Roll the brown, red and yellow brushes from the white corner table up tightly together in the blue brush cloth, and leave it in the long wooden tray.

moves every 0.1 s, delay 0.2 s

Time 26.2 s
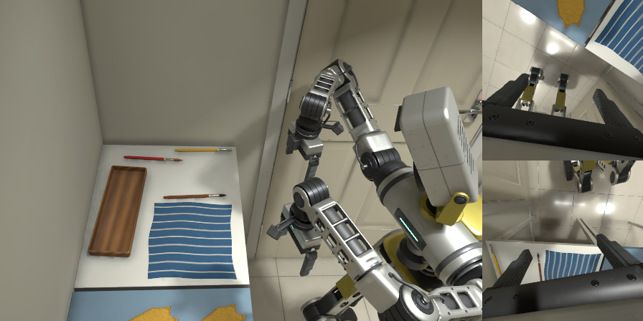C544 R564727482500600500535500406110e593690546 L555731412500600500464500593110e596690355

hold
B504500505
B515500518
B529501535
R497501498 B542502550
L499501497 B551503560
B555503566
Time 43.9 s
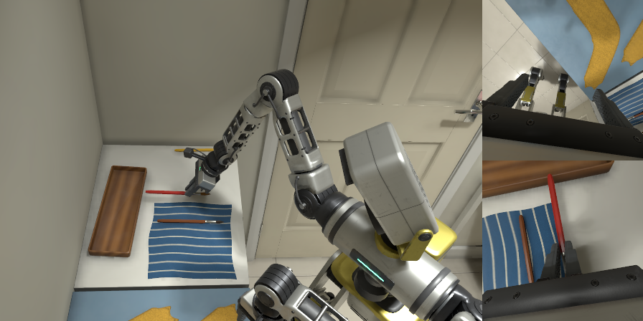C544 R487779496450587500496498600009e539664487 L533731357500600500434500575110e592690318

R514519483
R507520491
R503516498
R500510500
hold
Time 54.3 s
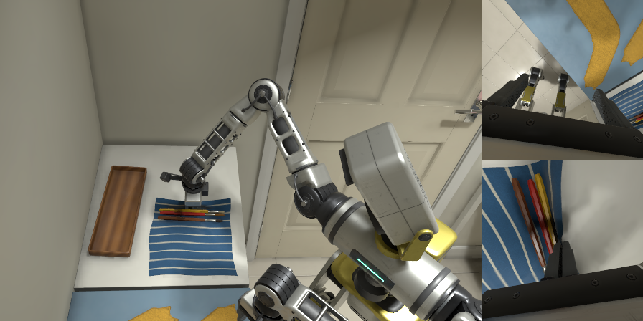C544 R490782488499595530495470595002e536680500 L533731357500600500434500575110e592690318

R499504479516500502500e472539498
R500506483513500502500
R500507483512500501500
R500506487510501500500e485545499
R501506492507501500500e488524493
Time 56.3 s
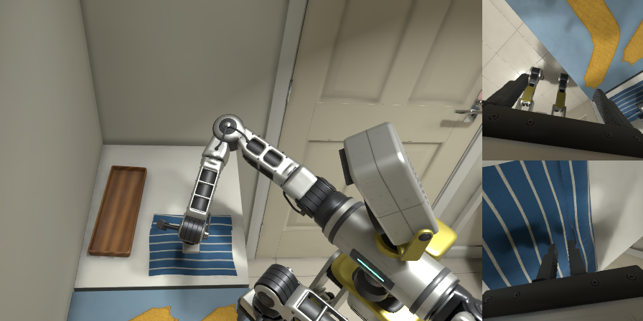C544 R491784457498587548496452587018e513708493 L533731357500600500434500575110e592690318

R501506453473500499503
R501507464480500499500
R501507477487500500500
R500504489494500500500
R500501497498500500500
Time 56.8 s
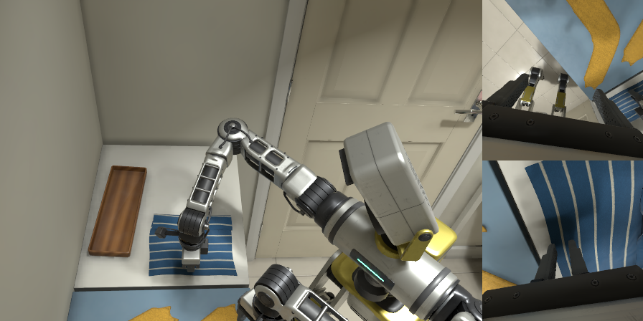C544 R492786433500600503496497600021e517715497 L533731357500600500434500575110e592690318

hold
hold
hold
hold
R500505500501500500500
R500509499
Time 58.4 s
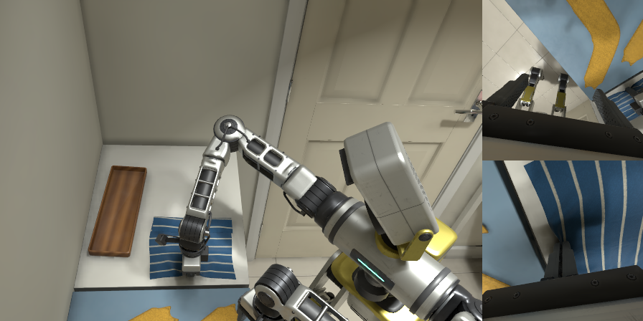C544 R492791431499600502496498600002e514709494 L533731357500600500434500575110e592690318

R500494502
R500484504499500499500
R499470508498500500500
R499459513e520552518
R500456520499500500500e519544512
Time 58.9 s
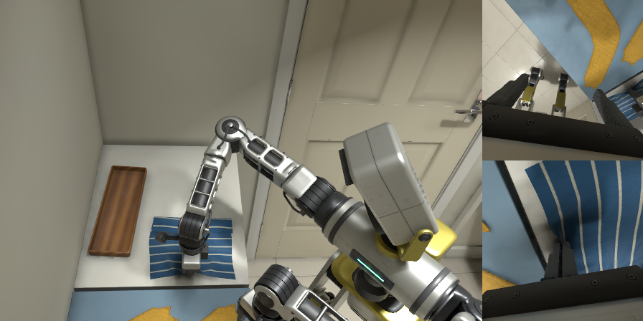C544 R492788432500600502496498600002e516713496 L533732357500600500434500575110e592690318

R499458528e516532507
R499463534e515521507
R499467538e515509509
R499474540e517500512
R499480539e519489515
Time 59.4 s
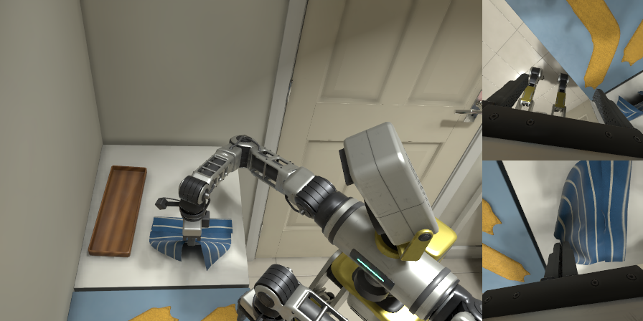C544 R492766444500600499496501600002e526735503 L533731357500600500434500575110e592690318

R499485541e523485517
R499489546e528488518
R498494550e528492515
R498499551e527497512
R498505550501500500500e525502509
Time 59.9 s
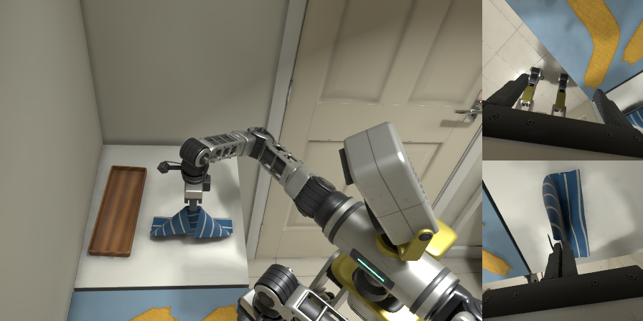C544 R491756466500600499495501600002e538732512 L533731357500600500434500575110e592690318

R498512549e522506506
R498519547e520514503
R499525544e518516501
R499531539e517515500
R499536535e515514499
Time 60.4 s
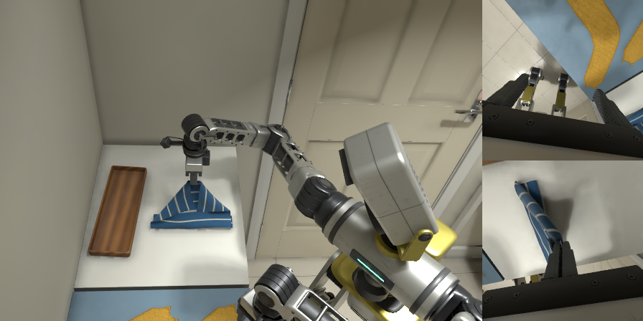C544 R490760493500600500496500600002e551734517 L533731357500600500434500575110e592690318

R499540528e513512499
R499542521e510517496
R500538514e506520494
R500529508e504515495
R500517504
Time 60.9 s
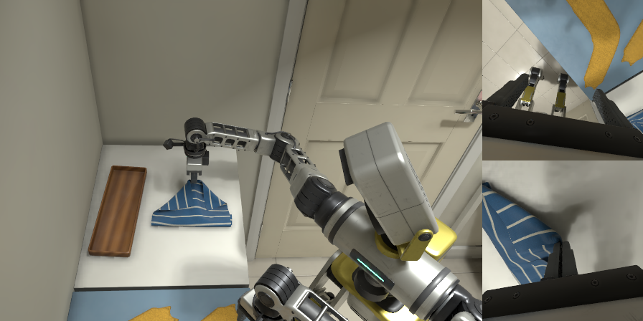C544 R489780511500600500495500600002e559742516 L533731357500600500434500575110e592690318

hold
R500501500500500500518
hold
hold
hold
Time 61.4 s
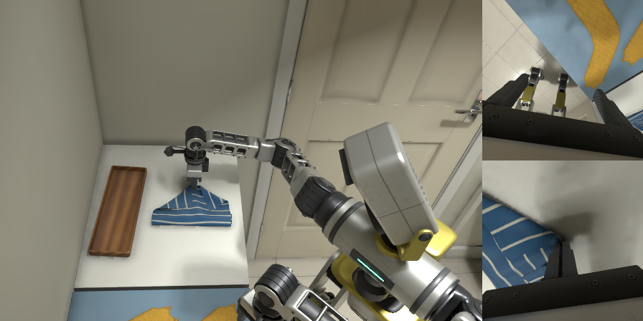C544 R489789513500600500495500600005e560746515 L533731357500600500434500575110e592690318

R500497501
R500494504
R500489502500500500511
R500485496
R500484485500500500513
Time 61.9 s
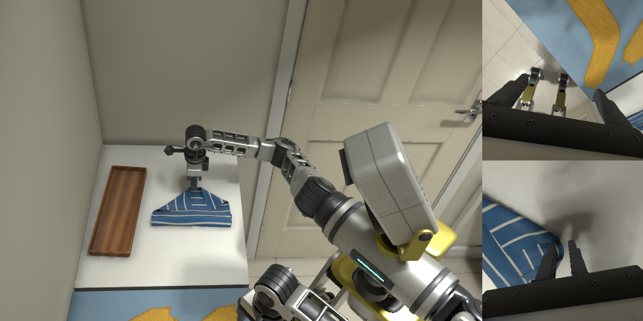C544 R489787514500600500495500600020e560746515 L533731357500600500434500575110e592690318

R501488471
R501492460500500500512
R501497454
R501500453500500500504
R502500456
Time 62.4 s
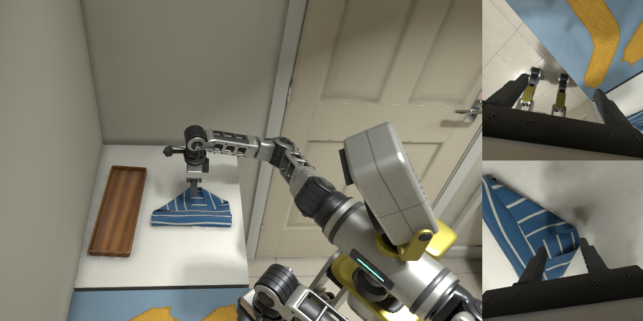C544 R489781502500600500495500600056e558746515 L533731357500600500434500575110e592690318

R501500464
R500500475
R500500486
hold
hold
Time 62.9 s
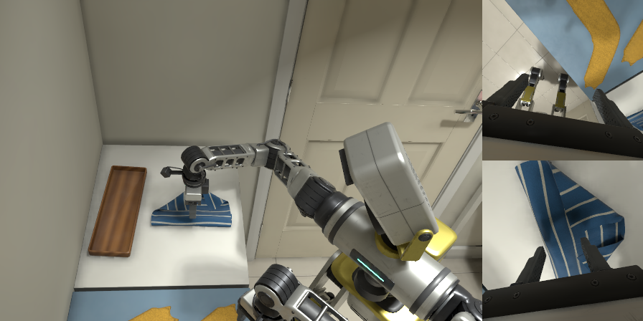C544 R490780482500600501495499600060e552746513 L533731357500600500434500575110e592690318

hold
R500507495499499500493
R500514491500498500500
R500517493
R500518497
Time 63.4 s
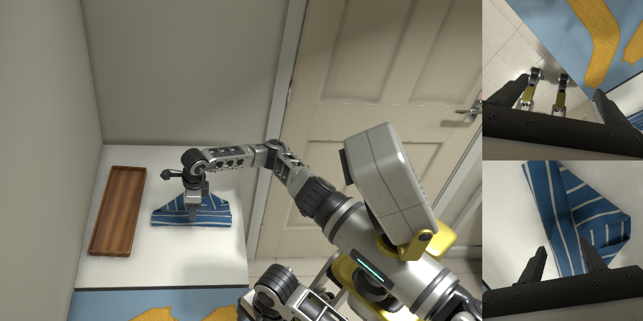C544 R490781479500600500495500600053e551746513 L533731357500600500434500575110e592690318

R501516500
R500513500
R500507500
hold
hold
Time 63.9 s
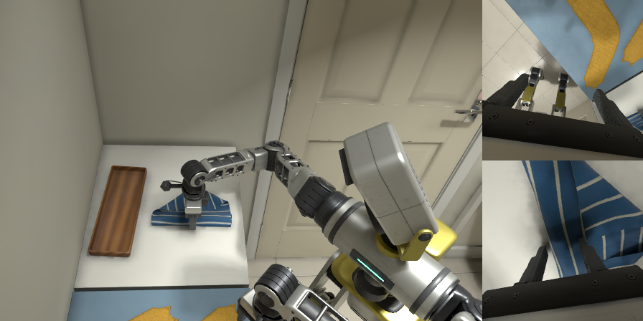C544 R490790478500600500494500600053e552747513 L533731357500600500434500575110e592690318

R500501500500500500460
R500501500500500500460
R500500500500500500464
R500502502500500499500
R500501501
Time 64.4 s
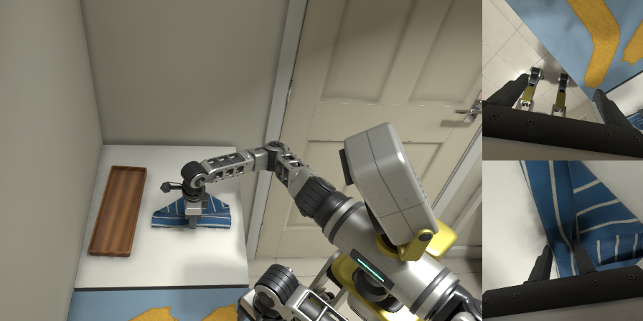C544 R490790477499600500493500600034e552747513 L533731357500600500434500575110e592690318

R500494499
R500485496
R500470490
R501459485
R501454481
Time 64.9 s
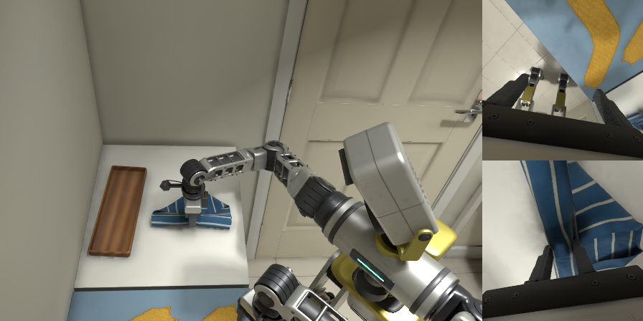C544 R490787477500600500493500600033e551747513 L533731357500600500434500575110e592690318

R501454479e475479498
R501455477e474473498
R501459478e477471498
R501469482e483475498
R501480488e490482499
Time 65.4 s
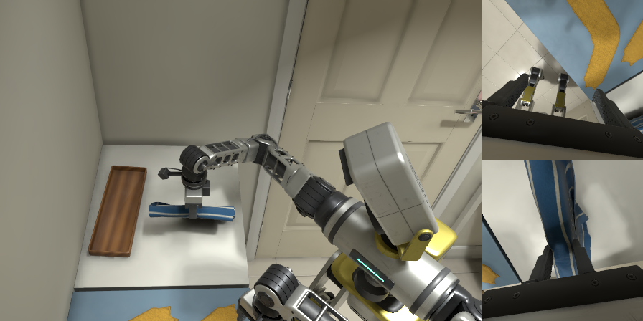C544 R491763466500600500493500600033e539738511 L533731357500600500434500575110e592690318

R500490494499500500500e496491500
hold
hold
R500500500
hold
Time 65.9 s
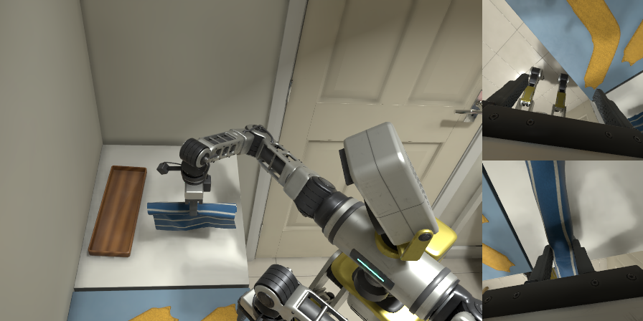C544 R491754461500600500493500600033e534730510 L533732357500600500434500575110e592690318

hold
hold
hold
hold
hold
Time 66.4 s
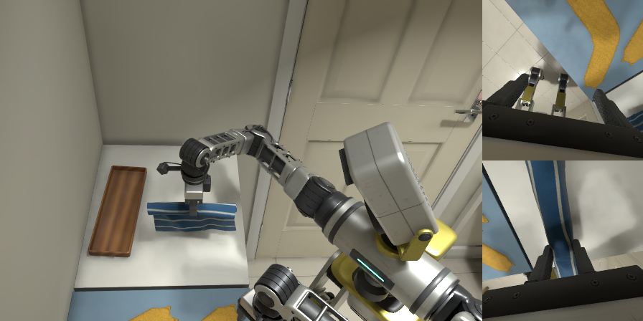C544 R491754461500600500493500600033e534730510 L533731357500600500434500575110e592690318

hold
hold
hold
hold
hold
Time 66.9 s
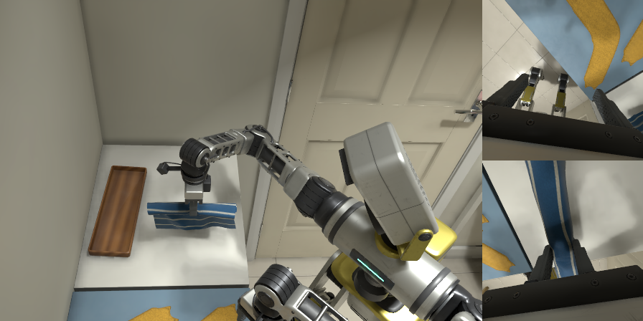C544 R491754461500600500493500600033e534730510 L533731357500600500434500575110e592690318

hold
hold
hold
hold
hold
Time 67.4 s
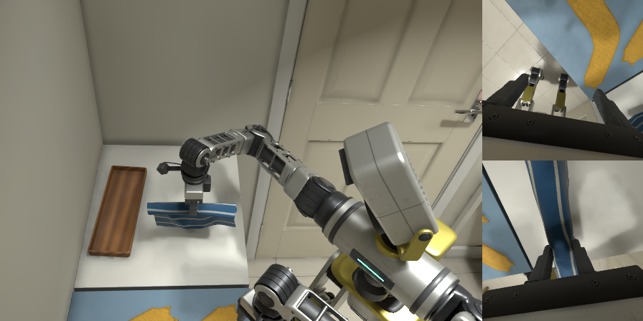C544 R491754461500600500493500600033e534730510 L533731357500600500434500575110e592690318

hold
hold
hold
hold
hold
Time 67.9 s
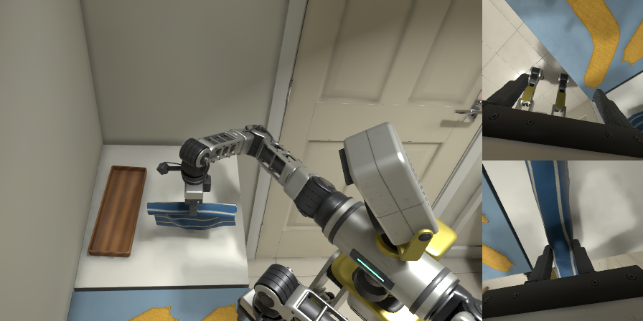C544 R491754461500600500493500600033e534730510 L533731357500600500434500575110e592690318

hold
hold
hold
hold
hold
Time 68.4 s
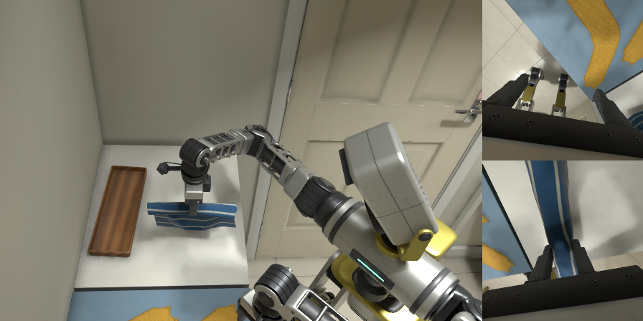C544 R491754461500600500493500600033e534730510 L533731357500600500434500575110e592690318

hold
hold
hold
hold
hold
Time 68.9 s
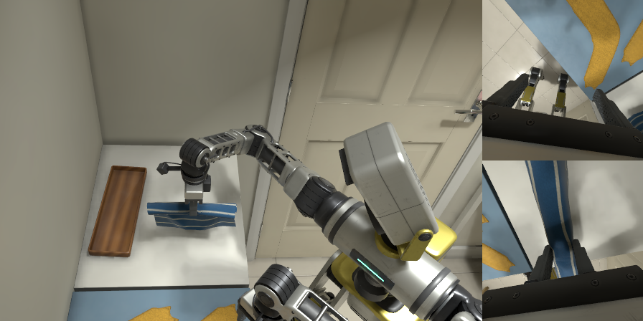C544 R491754461500600500493500600033e534730510 L533731357500600500434500575110e592690318

R500506506
R499513514
R499523524
R498531531
R498536534
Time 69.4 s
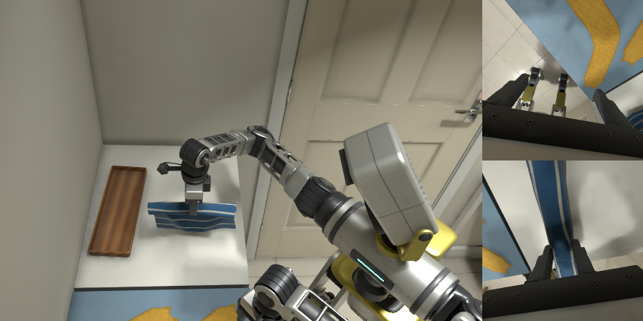C544 R491756464500600500493500600033e537731511 L533731357500600500434500575110e592690318

R498538535
R499538535e526518503
R499537534
R498532534
R498526535e515511499
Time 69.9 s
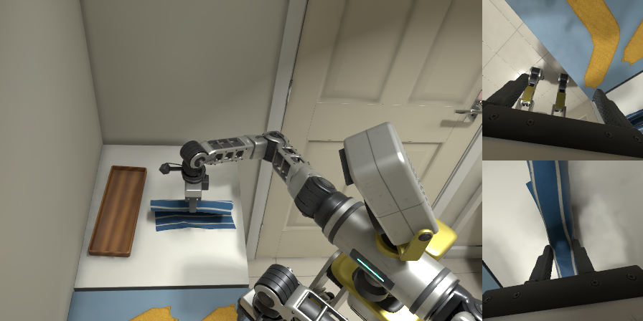C544 R490776482501600499493501600033e551740515 L533731357500600500434500575110e592690318

R498519533e512514497
R498512530e508509498
R499507523501500500500e504502500
R499503515e502500500
R500501508
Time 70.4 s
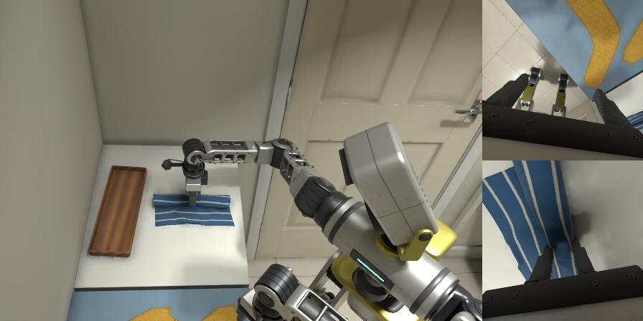C544 R489789500500600499493501600033e558746514 L533731357500600500434500575110e592690318

R500501502500500500514
hold
hold
R500500500
R500498500
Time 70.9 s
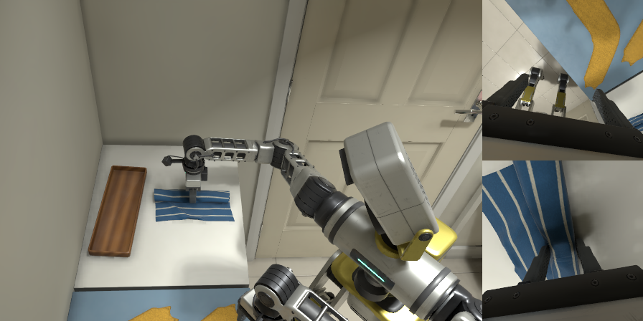C544 R489790504500600500493500600047e559746514 L533731357500600500434500575110e592690318

R500494500
R500489500499500500491
R500484502494500500500
R500483506488500499485
R499487509480500499500
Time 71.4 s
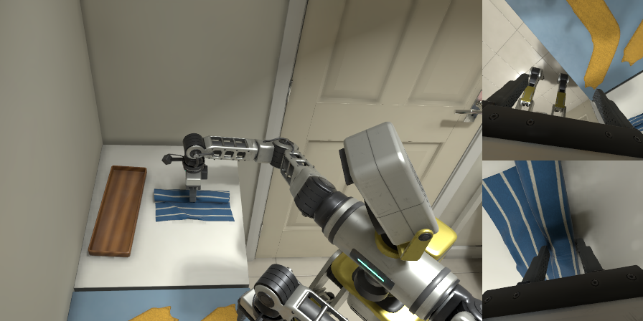C544 R489787504500600499493501600045e559746515 L533731357500600500434500575110e592690318

R499493511474500499496
R499495512472500499500
R499496512474500498500
R500497509480500499500
R500498506487500499500
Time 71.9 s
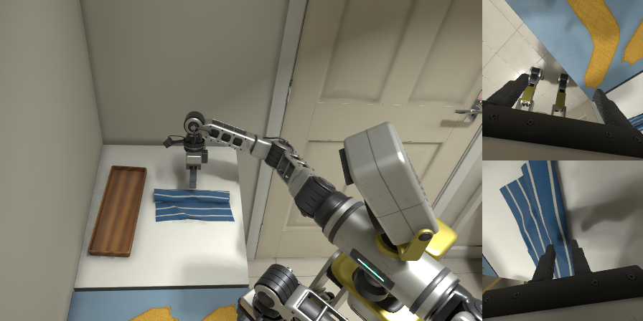C544 R488781509502592462494539592026e555747514 L533731357500600500434500575110e592690318

R500498503e496495501
R500499501499500500500e500496502
hold
hold
hold
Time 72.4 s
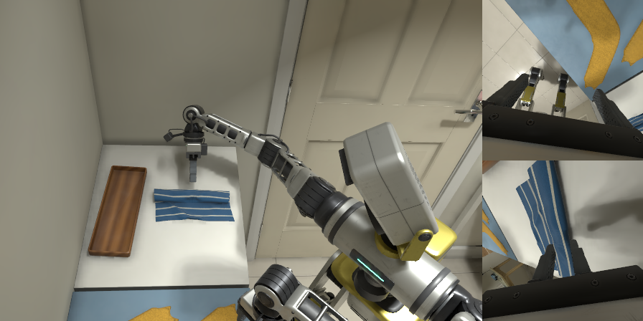C544 R488780511504582443494558582026e551745513 L533731357500600500434500575110e592690318

hold
R500510497500501500500
R500518493500502500500
R500519491
R500514491
R501508494
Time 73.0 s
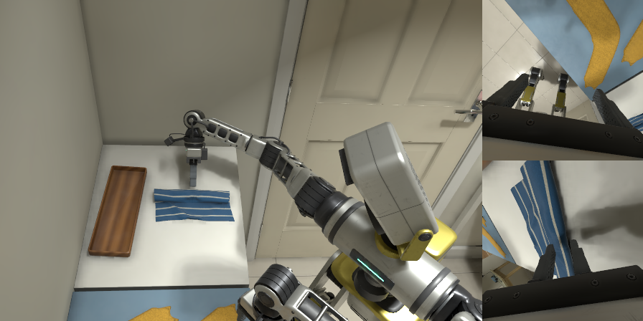C544 R488785510503582443496557582026e552747513 L533731357500600500434500575110e592690318

hold
hold
R500500500500500500474
hold
hold
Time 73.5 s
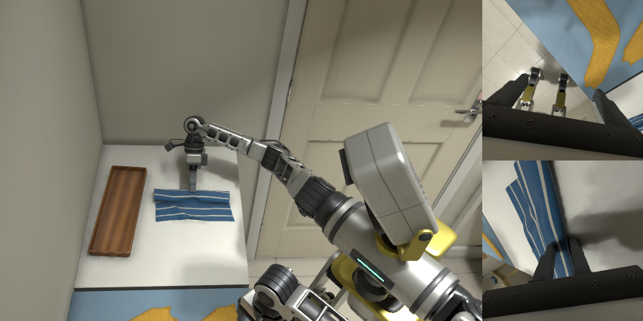C544 R488788508503582443496557582024e554749512 L533731357500600500434500575110e592690318

hold
hold
hold
R500496499504500500500
R500492497509500500500
R500490495514500500500
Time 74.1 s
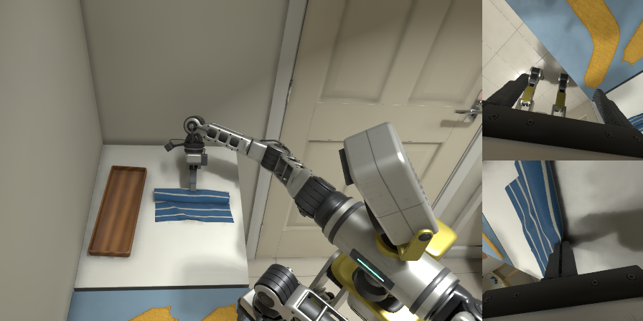C544 R488788508503582443496557582002e554749512 L533731357500600500434500575110e592690318

R500490493516500501500
R500491492517500501500
R500492492517500501500
R500495491517500501500
R500497491517500501500
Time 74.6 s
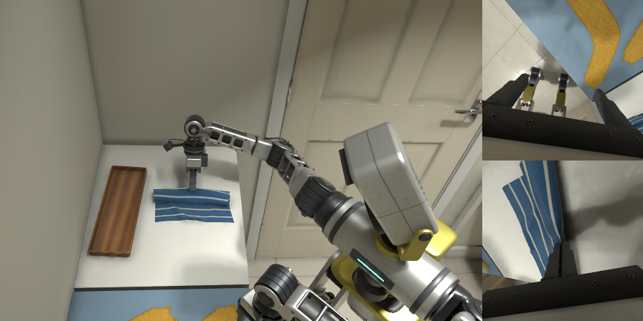C544 R489783505502594465495535594002e558747514 L533731357500600500434500575110e592690318

R500497490517500500500
R500497490517500500500
R501500489517500500500
R501502489517500501500e491498499
R501503488517499501500e489502497
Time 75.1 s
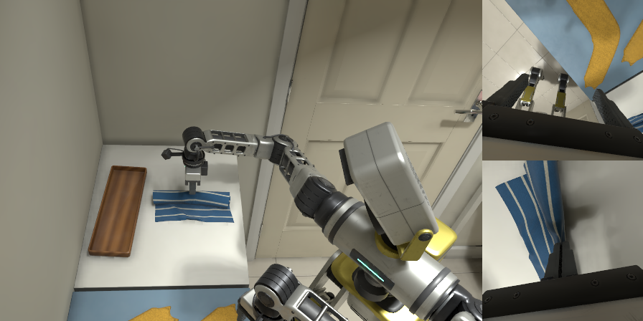C544 R489781499500600497495503600002e557743516 L533731357500600500434500575110e592690318

R500503488517500501500e485498497
R500503488518500500500
R501504488518500500500
R501506489517500501500
R500507489517500501500e475491493
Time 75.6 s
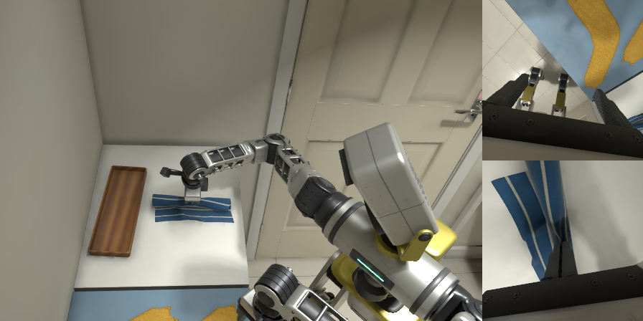C544 R489782493498595530495470595002e550740515 L533731357500600500434500575110e592690318

R500508489517500500500e472493490
R500508489516500500500
R500509492514500501500
R500509494511500501500
hold
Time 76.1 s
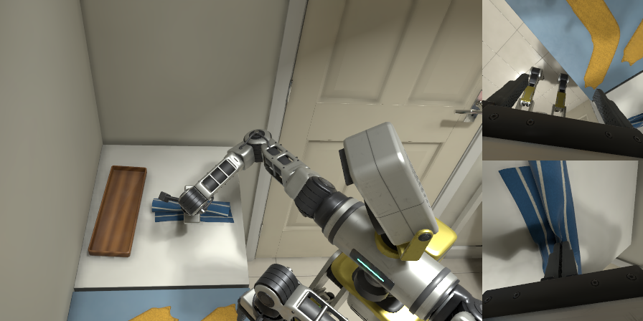C544 R489786487497581559496441581002e536734511 L533731357500600500434500575110e592690318

R500502499501500500512
R501501500
hold
hold
R500501499
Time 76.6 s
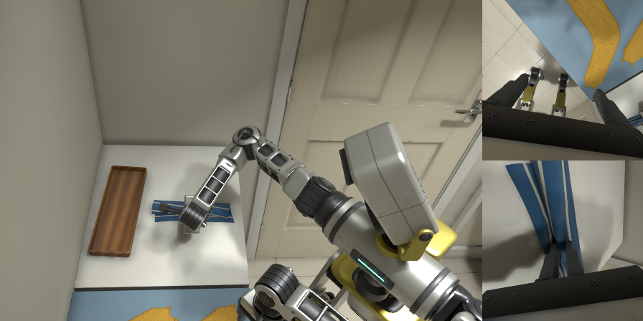C544 R489788486496574567497433574013e529730507 L533731357500600500434500575110e592690318

R500493497
R500485495498500499500
R501483496494500499500e507498505
R500486499490500499503e513500508
R500492504487500499500
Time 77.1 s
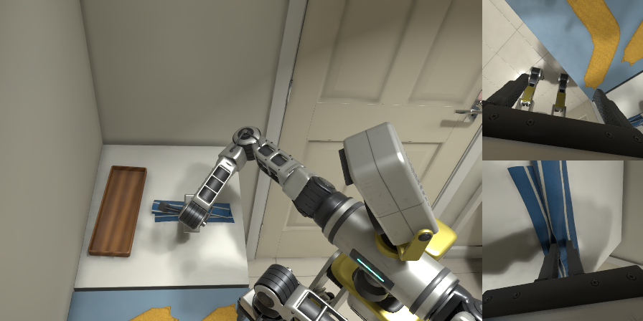C544 R489785484496575566496434575014e530730508 L533732357500600500434500575110e592690318

R500498507484500500500
R500501508483500500500
R500502507483500499503
R499502507483500499500
R499501507483500499500
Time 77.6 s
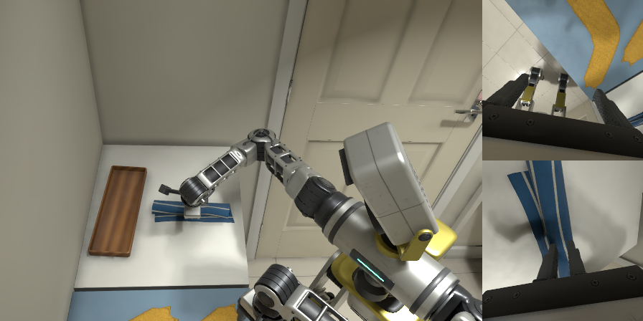C544 R490781486498589545495455589017e542736513 L533731357500600500434500575110e592690318

R500501507482500500500
R500500507482500500503
R500500507483500499500
R500500506483500499500
R500500507483500499500
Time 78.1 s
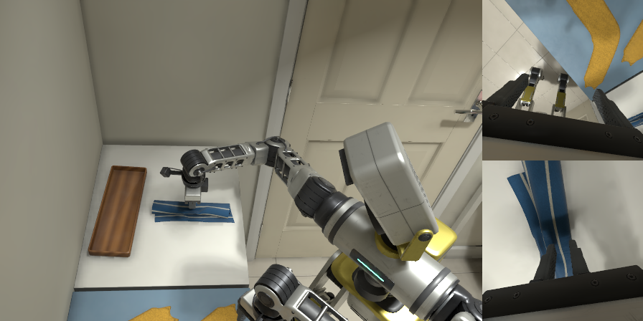C544 R489782490499599513495487599023e553744514 L533731357500600500434500575110e592690318

R500499507483500499500
R500499507483500499500
R499499507483500500504
R499499507483500500500
R500498506483500499500
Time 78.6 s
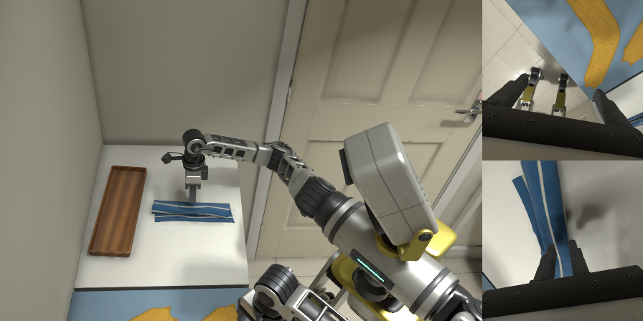C544 R489781494501598480495520598023e557749513 L533731357500600500434500575110e592690318

R500497507483500499500e499497501
R500497507484500499500e499492504
R500498506487500499500e498493503
R499499504491501500500
R500499502496500500500
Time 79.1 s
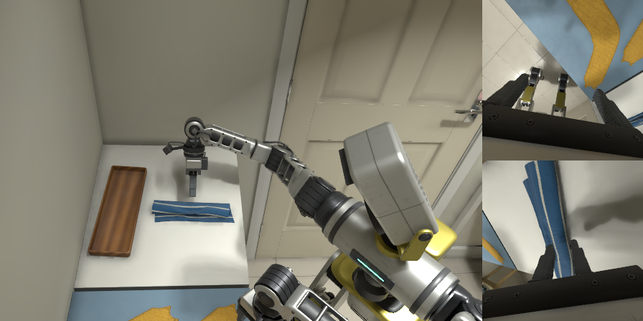C544 R489780497503587450495550586027e557749513 L533731357500600500434500575110e592690318

R500500500499500500500
hold
hold
R500508494500502500500
R501517488500504500500
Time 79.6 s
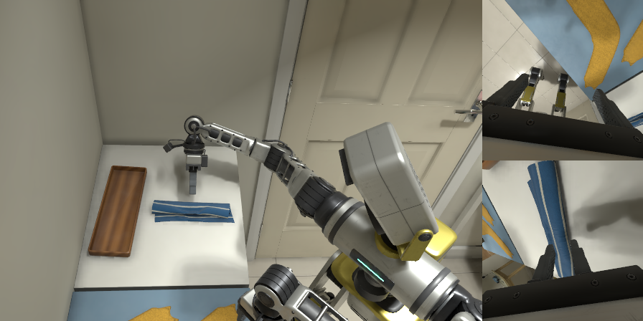C544 R489780498503582443496557582027e556749513 L533731357500600500434500575110e592690318

R501519487
R500515489
R500508494
hold
R500500500
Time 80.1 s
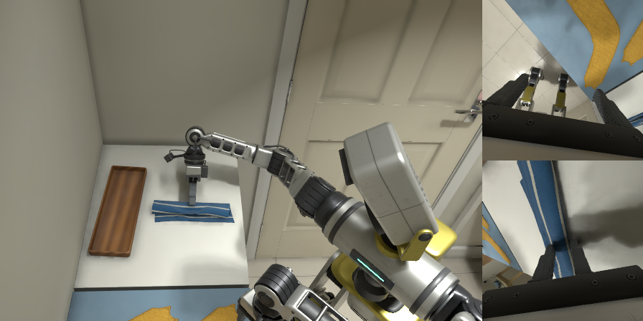C544 R489787493501582443499557582027e559753511 L533731357500600500434500575110e592690318

R500500500500500500473
hold
hold
hold
hold
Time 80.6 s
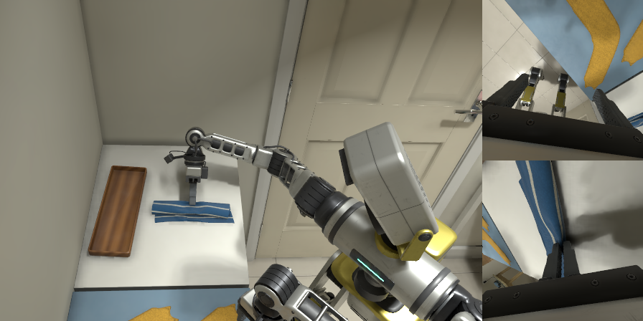C544 R489788493501582443499557582006e559753511 L533731357500600500434500575110e592690318

hold
R500496500504500500500
R500492500509500500500
R500490498514500500500
R500491496516500500500
R500491495517500500500
R500492494517500500500
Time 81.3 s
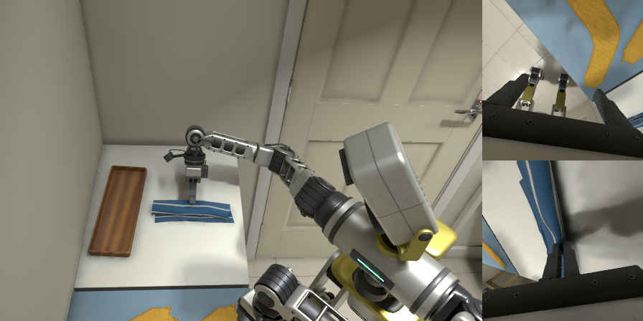C544 R489785493501588453499547588006e559751513 L533731357500600500434500575110e592690318

R500495493517500500500
R500497492517500500500
R500498491517500500500
R500498491517500500500
R499499491517500500500
